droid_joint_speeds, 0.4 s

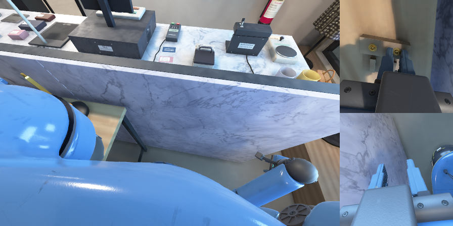R joints 40 -11 139 0 -110 55, 313 -413 743, 23 -20 -95, -97 6 -25, 39. L joints 79 66 43 0 -105 0, 207 878 884, 1 7 -100, 98 -19 0, 15. Torso joints 488. Base. Head 18 60. Camera 94 21 1397, 47 15 -87, 31 -95 0

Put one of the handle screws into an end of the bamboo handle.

[0.00, 0.00, 0.00, 0.00, 0.00, 0.00, 0.59, 0.01, -0.01, 0.00, 0.02, 0.02, 0.00, 1.00, 0.000, 0.000, 0.000, 0.000, 0.00, 0.00]
